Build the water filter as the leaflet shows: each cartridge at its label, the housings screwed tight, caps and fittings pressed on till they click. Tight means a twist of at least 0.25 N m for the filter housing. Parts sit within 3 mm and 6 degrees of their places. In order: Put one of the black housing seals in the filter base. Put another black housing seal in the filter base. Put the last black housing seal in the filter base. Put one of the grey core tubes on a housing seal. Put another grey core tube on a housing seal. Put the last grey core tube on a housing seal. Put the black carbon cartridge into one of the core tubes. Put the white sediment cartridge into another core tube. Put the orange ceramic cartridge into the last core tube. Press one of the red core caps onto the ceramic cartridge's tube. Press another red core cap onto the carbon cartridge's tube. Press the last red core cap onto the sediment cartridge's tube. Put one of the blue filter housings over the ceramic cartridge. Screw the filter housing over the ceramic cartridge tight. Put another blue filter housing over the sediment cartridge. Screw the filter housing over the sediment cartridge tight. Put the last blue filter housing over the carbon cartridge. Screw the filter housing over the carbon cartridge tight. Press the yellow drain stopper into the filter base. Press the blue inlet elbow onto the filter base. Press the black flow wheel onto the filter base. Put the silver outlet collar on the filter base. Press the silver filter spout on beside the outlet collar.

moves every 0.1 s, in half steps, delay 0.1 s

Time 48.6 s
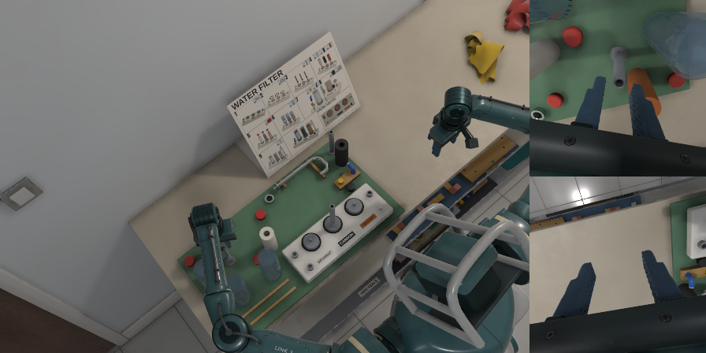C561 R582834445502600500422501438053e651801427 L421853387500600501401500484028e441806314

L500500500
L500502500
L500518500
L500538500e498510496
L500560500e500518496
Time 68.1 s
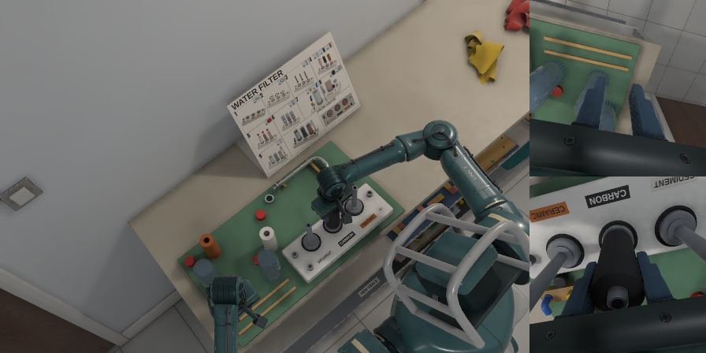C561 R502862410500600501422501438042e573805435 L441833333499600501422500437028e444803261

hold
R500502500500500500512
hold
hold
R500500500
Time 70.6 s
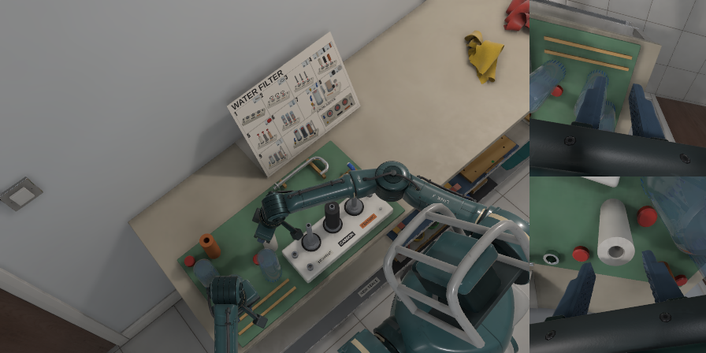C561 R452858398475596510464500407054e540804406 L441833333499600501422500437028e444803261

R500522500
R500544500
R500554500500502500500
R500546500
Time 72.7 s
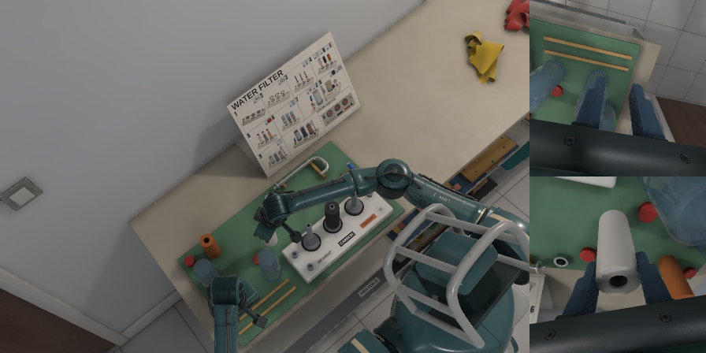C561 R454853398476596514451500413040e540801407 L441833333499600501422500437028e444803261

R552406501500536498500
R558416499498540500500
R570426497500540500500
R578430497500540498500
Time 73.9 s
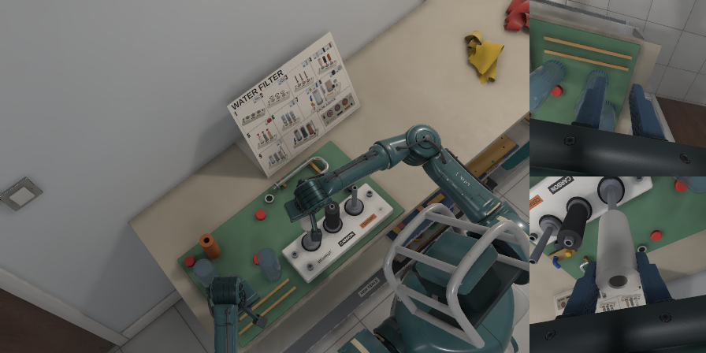C561 R484824397490596526408501460040e555782418 L441833333499600501422500437028e444803261

hold
hold
R500516500
R502536498
R502558500
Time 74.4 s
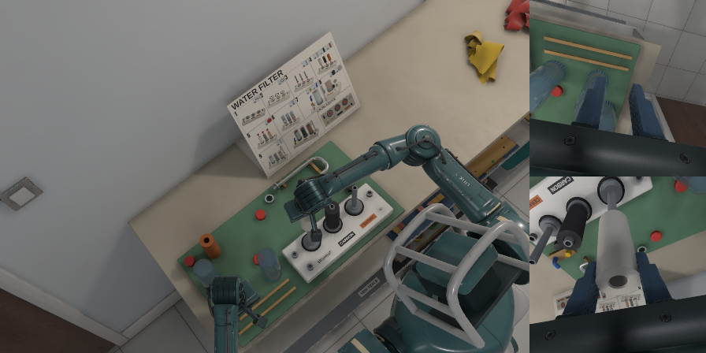C561 R484825397490596525409501460040e555782419 L441833333499600501422500437028e444803261

R500570500
R500580502498502500500
R500582502e498540510
R498580502e500534508
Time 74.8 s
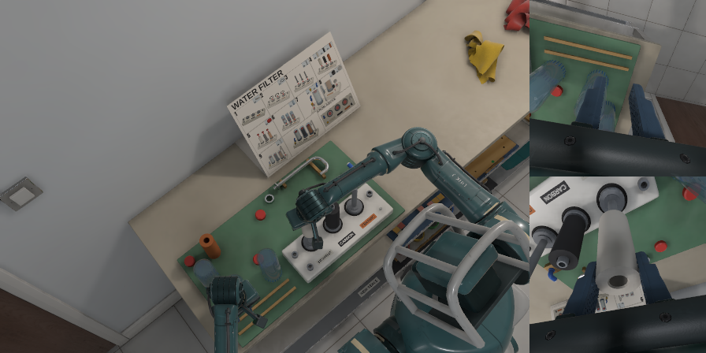C561 R484839397490596525408501460040e555790421 L441833333499600501422500437028e444803261

R498574500
R500558498
R500540500
R500520500
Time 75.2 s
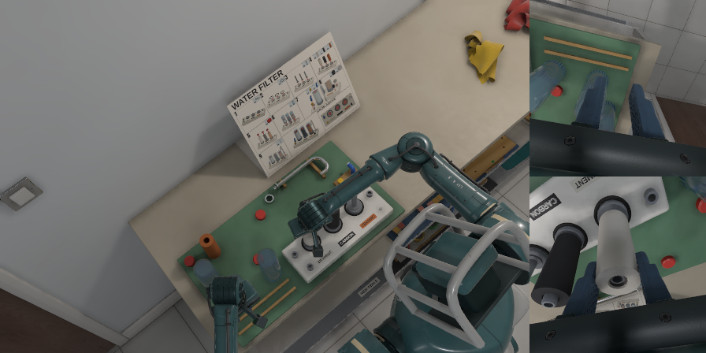C561 R484854397490596525408501460040e554797422 L441833333499600501422500437028e444803261

hold
hold
R500504502500500500500
hold
R500504502500500500514 L498502504500500500527
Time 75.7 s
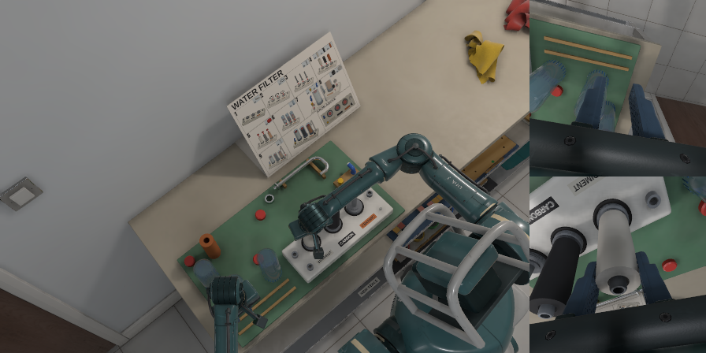C561 R484856397490596525408501460040e554798422 L441833333499600501422500437028e444803261

L488506520
L477512542502500502500
L465516566504500502500
R500494500 L455520581504500504500
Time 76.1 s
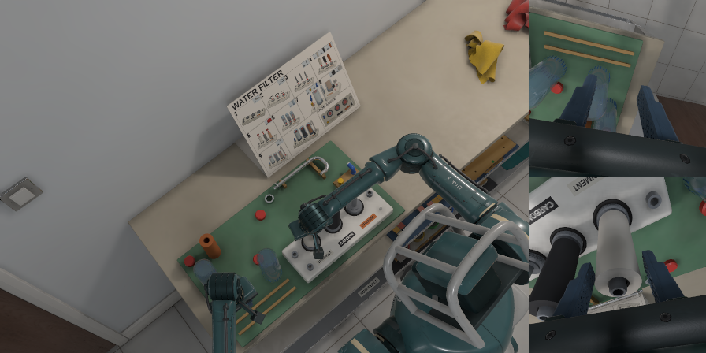C561 R484857397490596525408501460054e554798422 L439834337499600502422500437051e443803265

R500472500 L451524591504500504500
R504448500 L449526593506500504500e485494574
R524430510498498498500 L449524591506500504500e489496574
R548426521494494498500 L449522591506500506500
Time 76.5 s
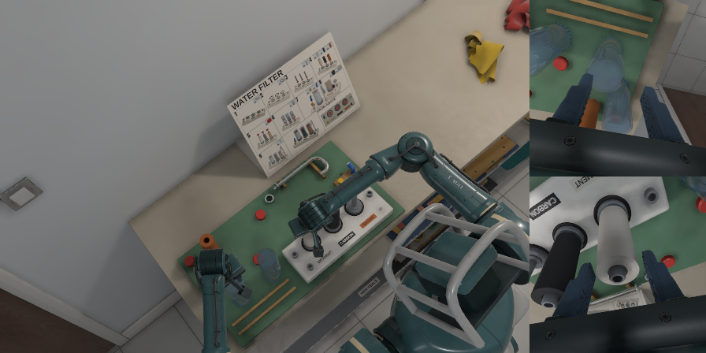C561 R485852397490596525408501460054e554796422 L429839355497600504422501437055e439803280

R574448535492492496500 L451524593506500506500
R593476545492492496500e589490553 L449524595506500506500
R603492551492492494500 L449524595506500506500
R605492551492492494500 L449524593506500506500
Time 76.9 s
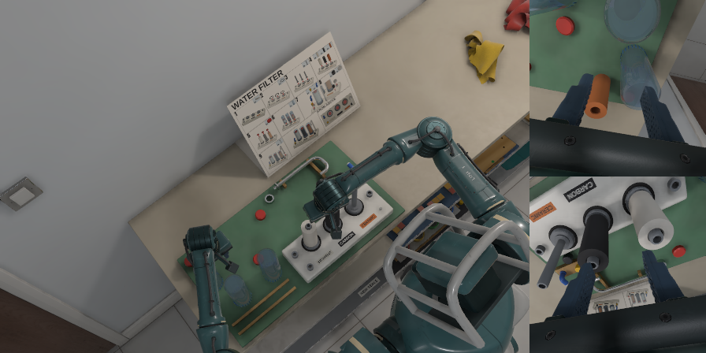C561 R498841404491597520410501456054e568791431 L418843374495600508422501437055e438803298

R605494549492492494500 L451532587506500504500
R605494549494492494500 L455540577506500504500
R605494551494492494500 L471546554
R605494551492494494500e618508511 L486544528
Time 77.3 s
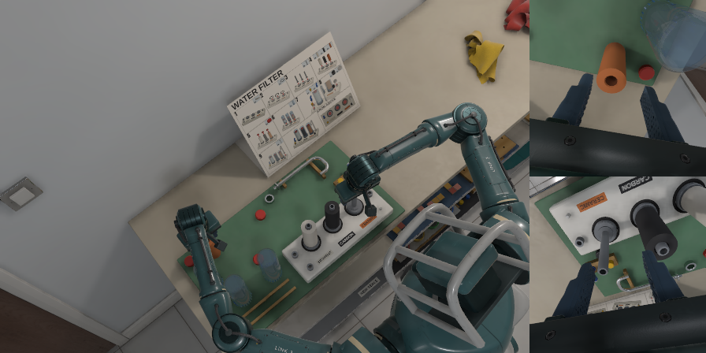C561 R520839414493599515413501451054e590793439 L409850392493599511422501437055e441805317

R605494551492494494500 L494528508e502506506
R605492549492492496500 L498510502
R605492551494492496500
R605494551494492494500 L500500500
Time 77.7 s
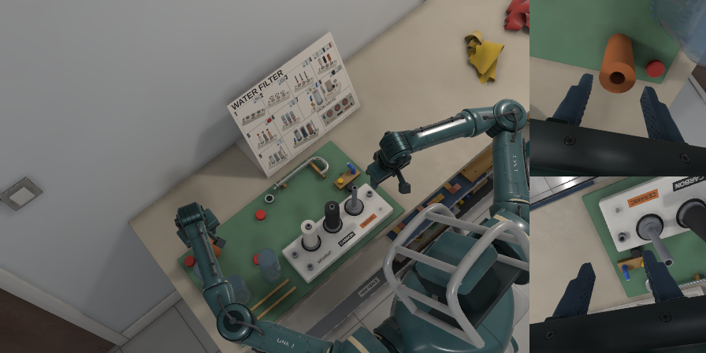C561 R541837425495599510416501446054e615795440 L407856395492599512422501437055e443807321

R603494551492492494500
R603492549492492494500
R603492551494494494500
R601494549494494494500
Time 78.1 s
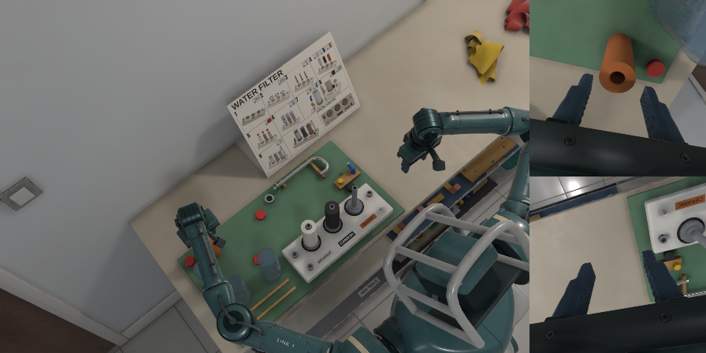C561 R563836435498600504419501441054e637799434 L407856395491599512422501437055e443807321

R586494541494494496500
R564496531
R532498516500498498500
R510498506
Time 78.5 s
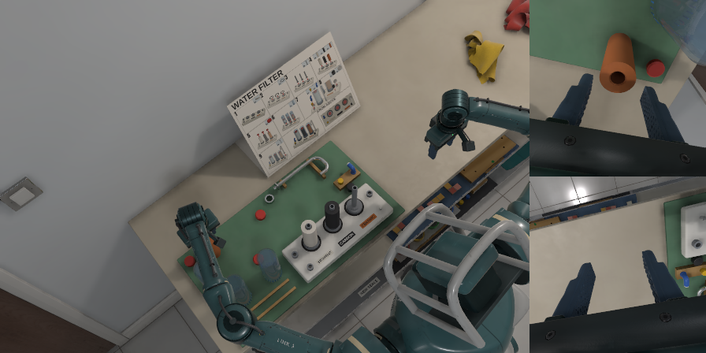C561 R581834444500600500422500438054e650802427 L407856395491599512422501437055e443807321

R500498502500500498500
hold
hold
L500518500
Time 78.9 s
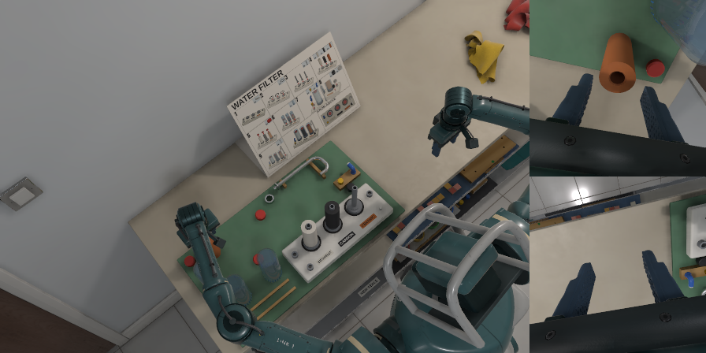C561 R582834445501600500422501438054e651802427 L407856395491599512422501437055e443807321

L500536502
L500556502
L500562502
L502558500
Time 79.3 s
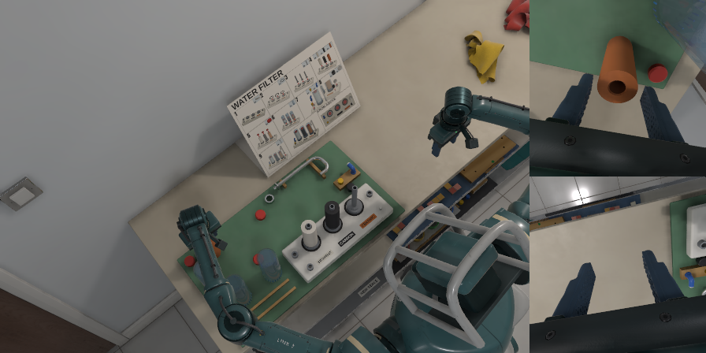C561 R582834445501600500422501438054e650802427 L407863396491599512422501437055e443810321

L500542500
L500522500500500502500
L500508500
hold
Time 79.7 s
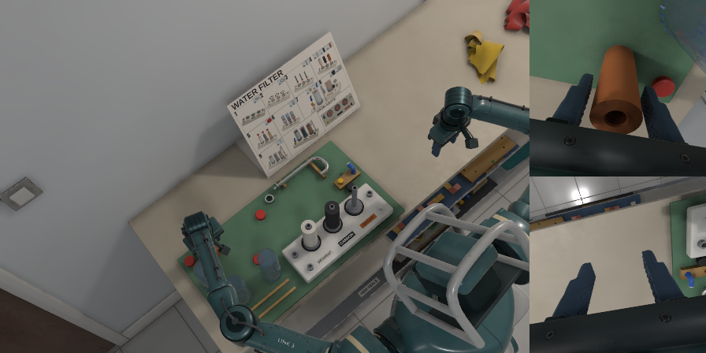C561 R582834445501600500422501438054e650802427 L407872396491599512423501437055e443815321

hold
L500500500500500500460
L500500500500500500460
L500500500500500500460
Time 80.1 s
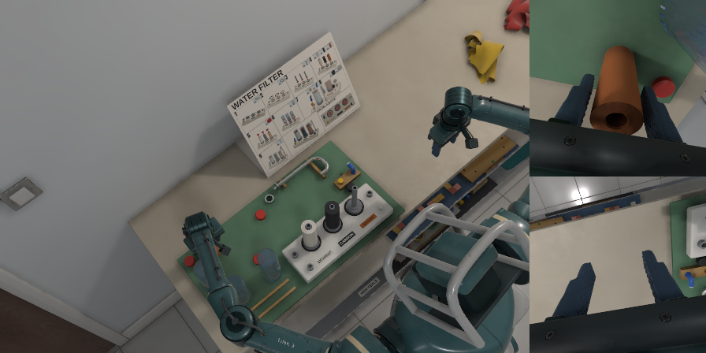C561 R582834445501600500422501438054e650802427 L407872396491599512423500437048e443815321

L500500500500500500460
L500500500500500500490
L500500500500500500490
L502488498500500500490
L506464496
L516436494500498500500
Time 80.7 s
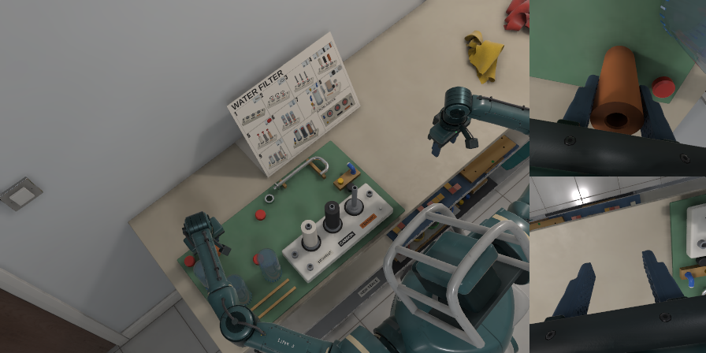C561 R582834445501600500422501438054e650802427 L407871395491599512423500437043e443815321

L532414490500496500500e488458474
L552408493500496500500e490456472
L570416497500496500500e492464482
R500500500 L584432509500494498500e500472494
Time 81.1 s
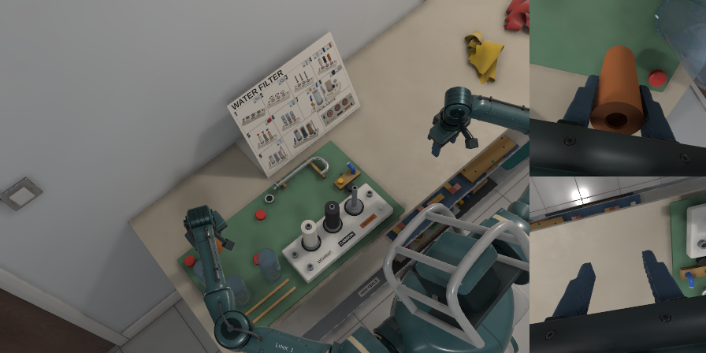C561 R582834445501600500422501438054e650802427 L413856394490599512424500435043e441807316

Re502498498 L594446519500492498500e504476508
L600458525500492498500e508480522
L604462529500492500500
L604472529498492500500
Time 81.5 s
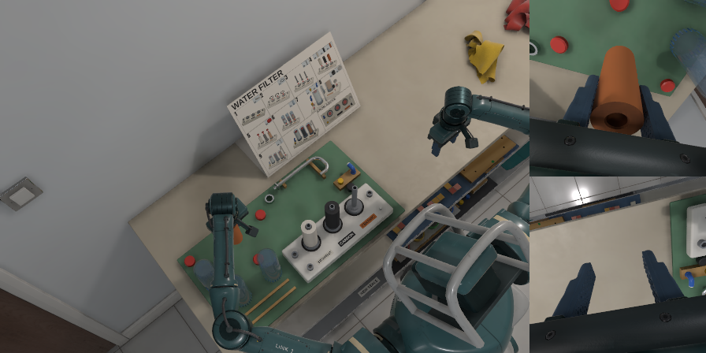C561 R582834445501600500422501438054e651802427 L432843397490599512427501432043e442802317

L604470531500494500500
L604470531500496498500
L604472529500494498500
L604472531500494500500e531476554
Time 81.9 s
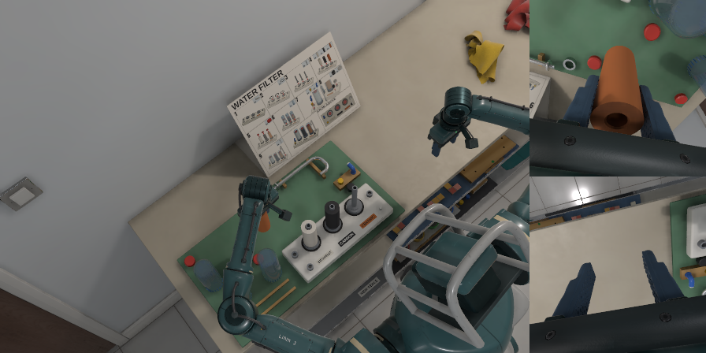C561 R582834445501600500422501438054e651802427 L453838403489599511430500428043e445799325

L604470531500494500500e535476554
L604470529500494500500e539476554
L604472529500494498500e545478557
L602470529500494500500e549474553
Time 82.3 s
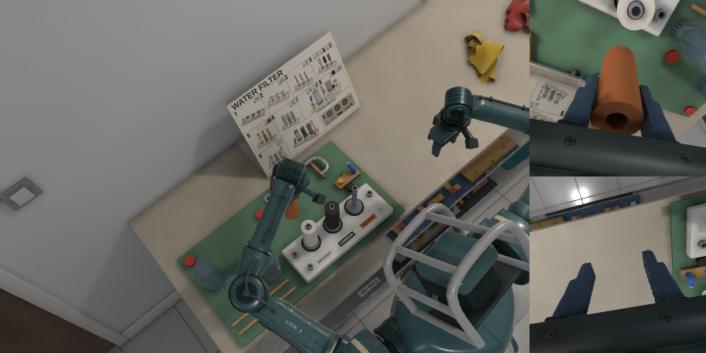C561 R582834445501600500422501438054e651802426 L475832409489599510434500425043e452795337

L602470531500494500500
L602470531502494500500
L604470529
L602474529500496500500
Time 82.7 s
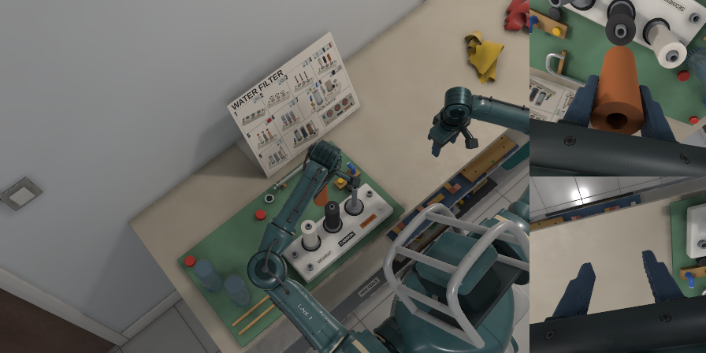C561 R582834445501600500422501438054e651802426 L496826416489599509437500422043e464790348

L600482533500494500500
L582502531500492500500
L548526525
L516534516e512512508
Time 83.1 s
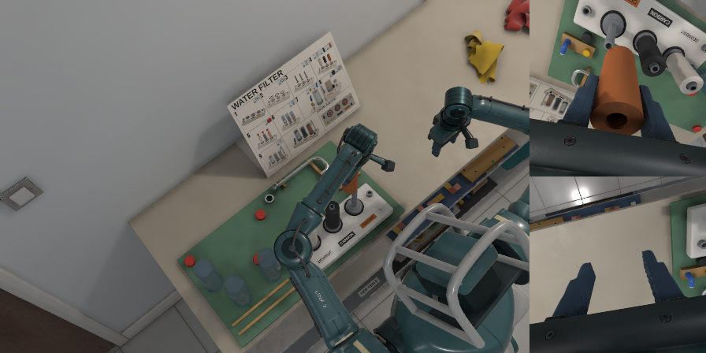C561 R582834445501600500422501438054e651802427 L516823422488599509441500420043e480787359

L502520508
hold
hold
hold
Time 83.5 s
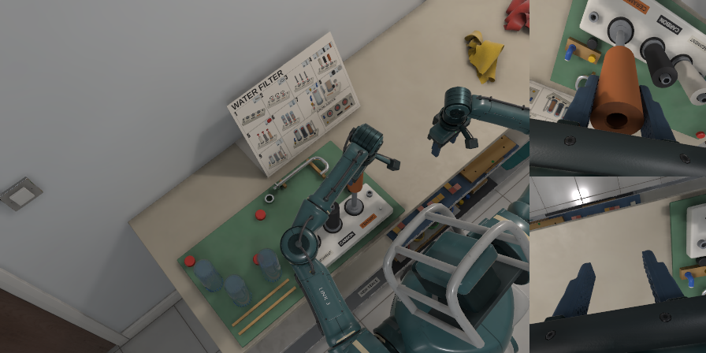C561 R582834445501600500422501438054e651802426 L518827424488599509441500419043e482789360

L498516500
L500534500
L500556500
L500570500
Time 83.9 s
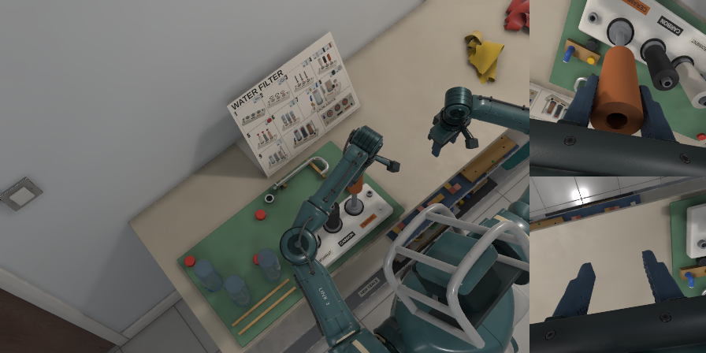C561 R582834445501600500422501438054e651802426 L518831424488599509441500419043e481791360

L500580500
L500582500e490540500
L500580500e492538500
L502574498e494538500
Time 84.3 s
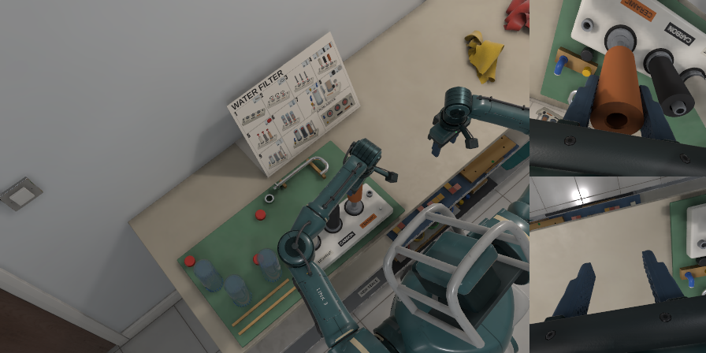C561 R582834445501600500422501438054e651802426 L518846425488599509441500419043e479799361

L502558500e496526498
L500538500
L500518500
hold
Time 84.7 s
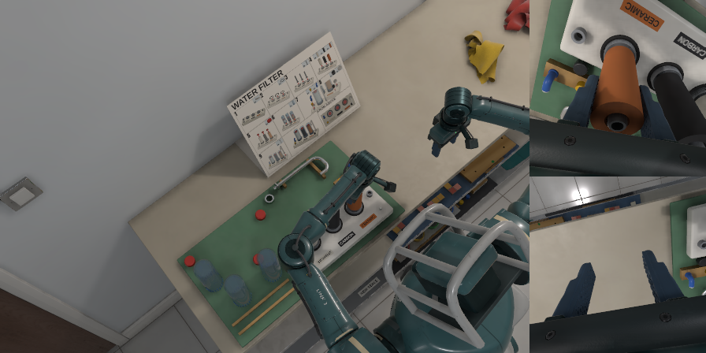C561 R582834445501600500422501438054e651802426 L518859425488599509441500419043e478805361

hold
hold
L500502500500500498512
hold
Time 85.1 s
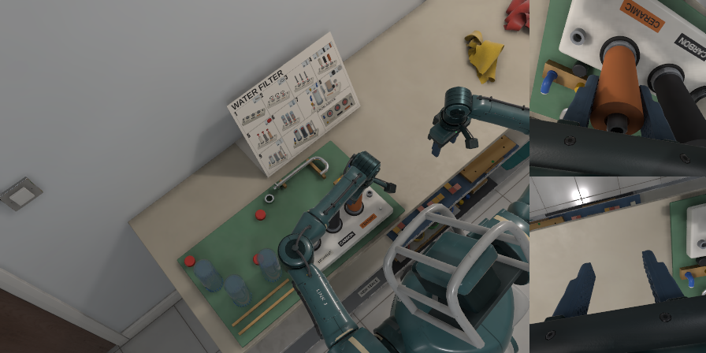C561 R582834445501600500422501438054e651802427 L518860425488599509441500419043e478805361

hold
hold
L500494500
L498474500
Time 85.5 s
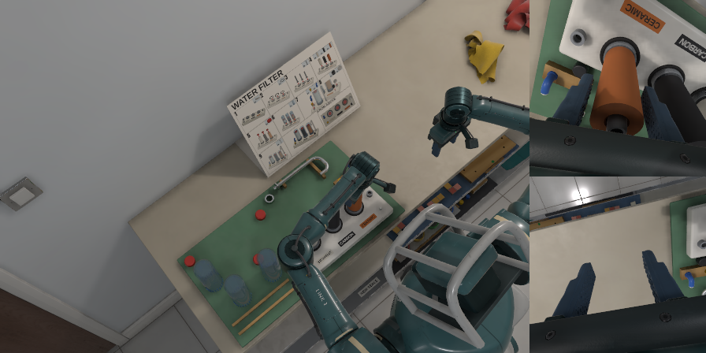C561 R582834445501600500422501438054e651802427 L518860425489599509441501419055e478805361

L498448500
L496420500500502500500
L486408502500506500500
L454438501500512500500
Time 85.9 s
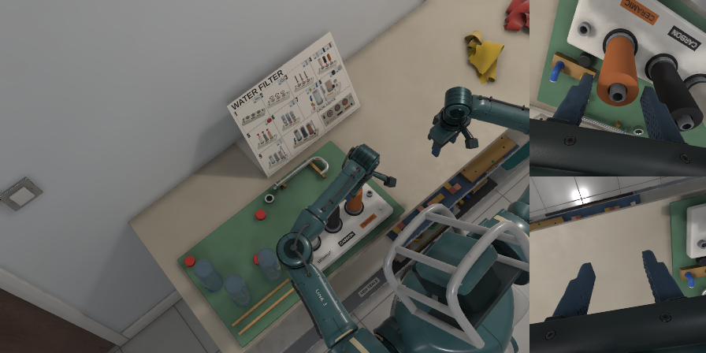C561 R582834445501600500422501438054e651802427 L518847425489599509440501420055e478801360

L420484499498518500500
L400522499498520500500
L396538501500520500500e446518465
L400546501500518500500e450522463
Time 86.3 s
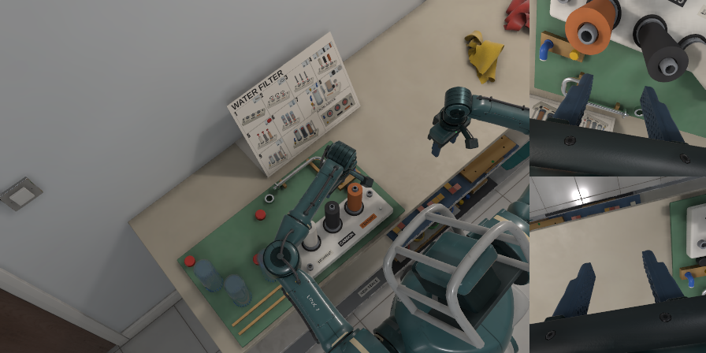C561 R582834445501600500422501438054e651802427 L501845425491599510431501428055e470799355

L400548501500518500500e456526465
L398550499500518500500e462526470
L398546499500518500500
L400546499500518500500
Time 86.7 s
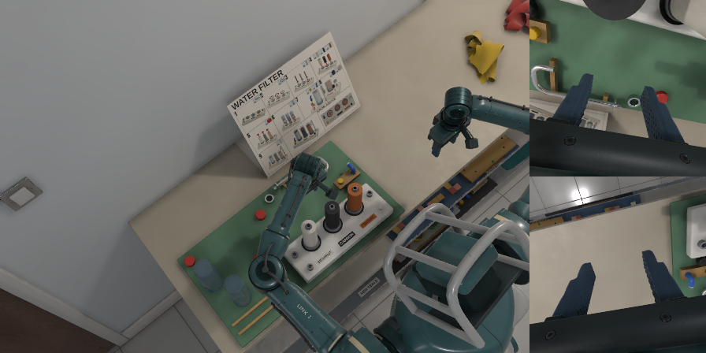C561 R582834445501600500422501438054e651802426 L480855425492599511422501438055e461804348

L400546501500516500500
L398548501500516500500
L400546501500518500500
L406552499500518500500
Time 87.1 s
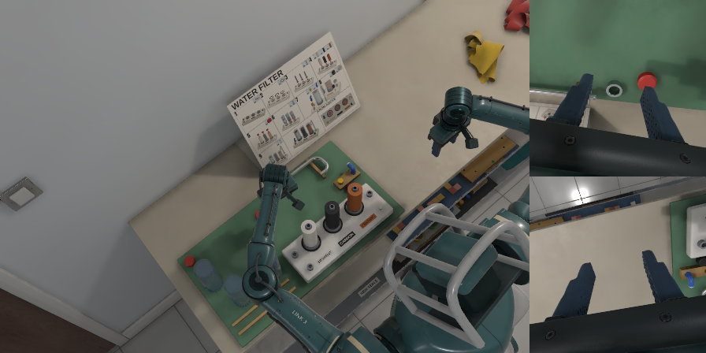C561 R582834445501600500422501438054e651802426 L459864425494599512415501448055e457809344

L418556499500518500500
L446558499500514502500
L474552502500510502500
L492532502
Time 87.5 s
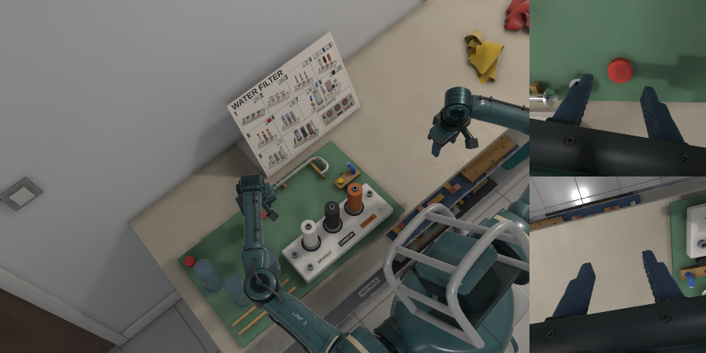C561 R582834445501600500422501438054e651802426 L444876424495599512409501458055e457816343

L498512500
hold
hold
L500514502500500500492
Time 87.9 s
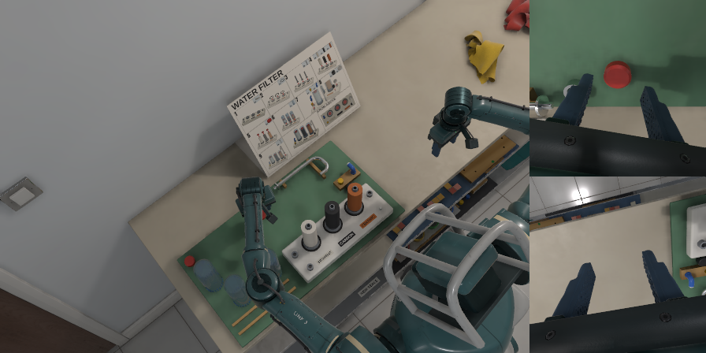C561 R582834445501600500422501438054e651802426 L444879424495599512409501459055e458818344

L500530502
L502538502500502500500e508512506
L502532502
L500518502
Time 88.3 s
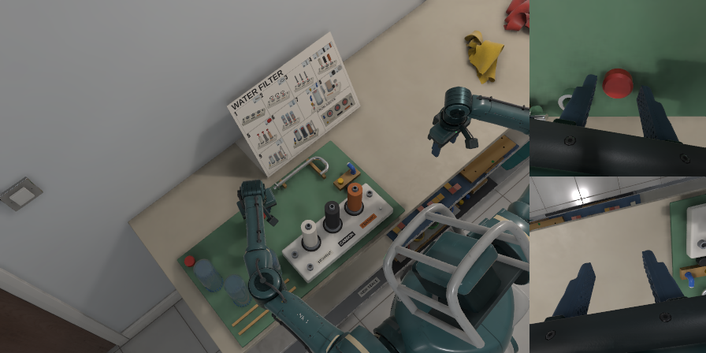C561 R582834445501600500422501438054e651802426 L444885425495599512409501459047e459820345

hold
hold
hold
L500500500500500500460
L500500500500500500460
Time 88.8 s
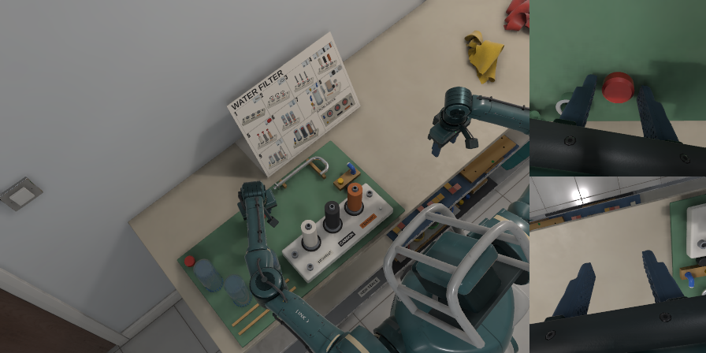C561 R582834445501600500422501438054e651802426 L444886425495599512409501459047e460821345

L500500500500500500460
L500500500500500500464
hold
hold
L502486498
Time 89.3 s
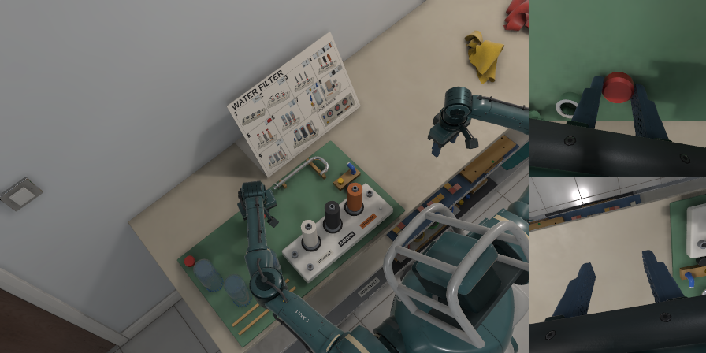C561 R582834445501600500422501438054e651802426 L444886425495599512409501459033e460821345

L504462494500498500500
L512432486500496500500
L526410478500494500500
L542400475500492500500e470450472
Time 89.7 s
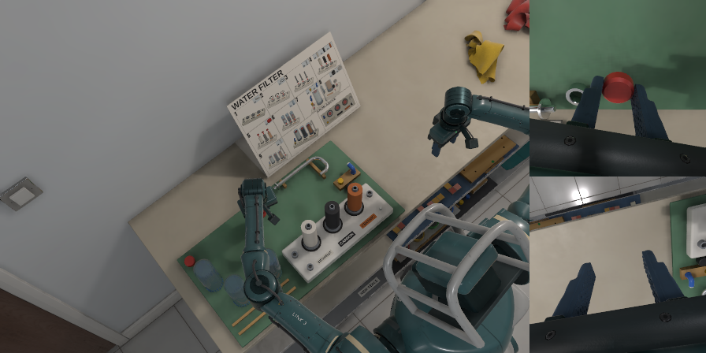C561 R582834445501600500422501438054e651802426 L446877423495599512409501458033e457817343

L558404477500492500500e478448478
L574414485498492498500e492456490
L588428491498488498500e504466504
L600438501498488498500e516468518
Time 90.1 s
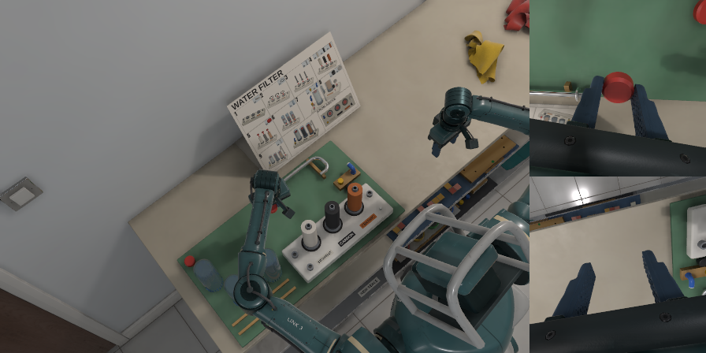C561 R582834445501600500422501438054e651802426 L459857419494599512412501452033e452808338

L610456503498488500500e526472530
L612464509500490500500
L614470511500490500500
L614470511500492498500
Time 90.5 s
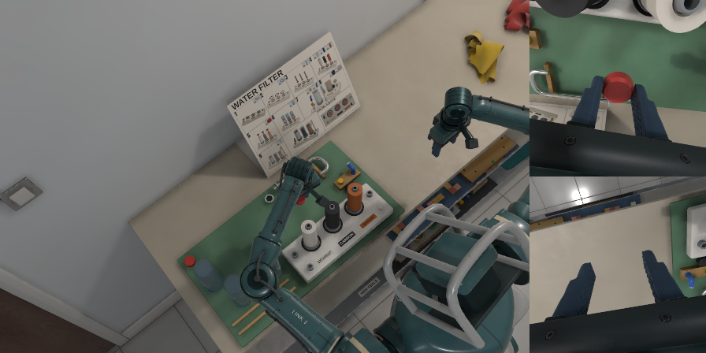C561 R582834445501600500422501438054e651802427 L481848420493599511416500445033e457802343

L614472511500492498500
L612472513500492500500
L612474513500490500500e563478547
L598478511500492500500e558478537
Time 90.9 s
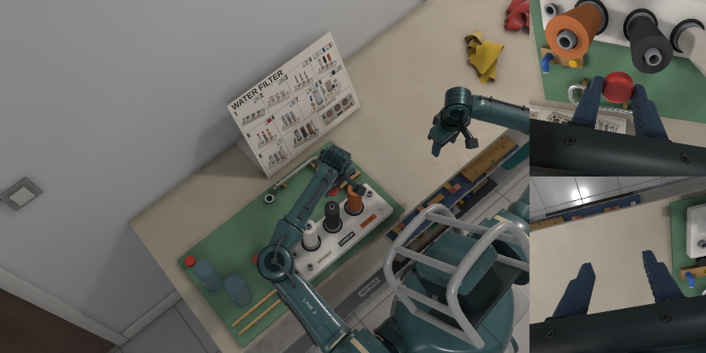C561 R582834445501600500422501438054e651802427 L505842423493599511420501440033e467799353

L576488507500494498500
L546496505
hold
L504500500
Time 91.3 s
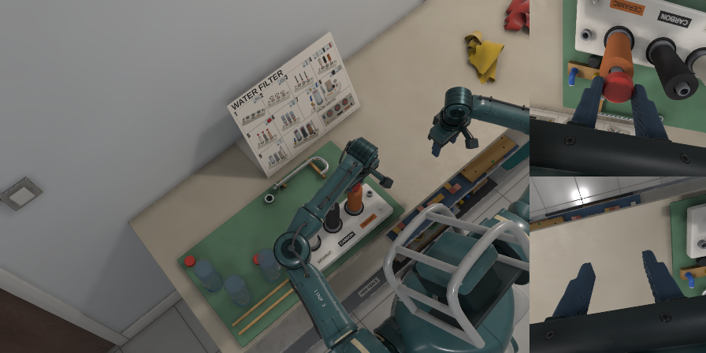C561 R582834445501600500422501438054e651802426 L519840424493599510422501437033e477796359

hold
hold
L498514502500500502500
L498528504
L500536502
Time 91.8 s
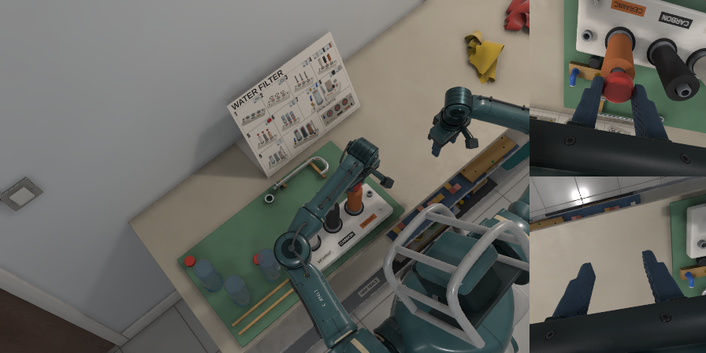C561 R582834445501600500422501438054e651802426 L519841424493599510422501437033e477796359

L500534500
L500530500
L500530500
hold
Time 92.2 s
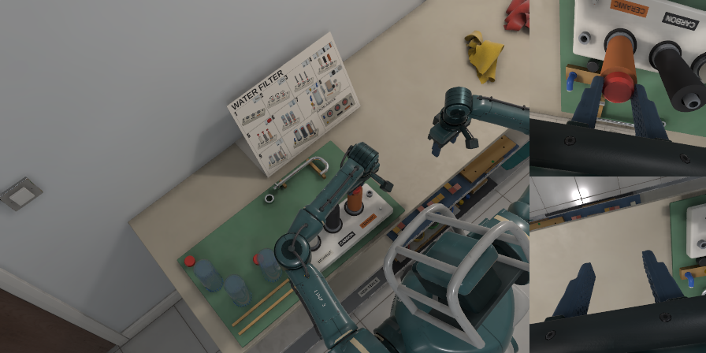C561 R582834445501600500422501438054e651802426 L519846424492599511422501437033e477799360

L498526500
L498508500
L498492500
L498488500
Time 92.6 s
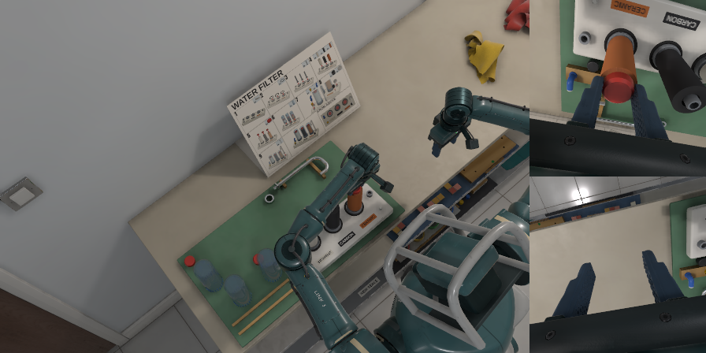C561 R582834445501600500422501438054e651802426 L519846424492599511422501437033e477799360

hold
hold
L500496500
L500498500
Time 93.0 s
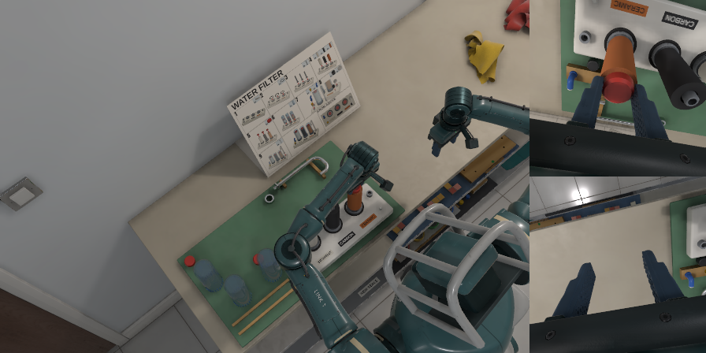C561 R582834445501600500422501438054e651802426 L519845424493599511422501437033e477799360

L500504498
L500512498
hold
L500504500
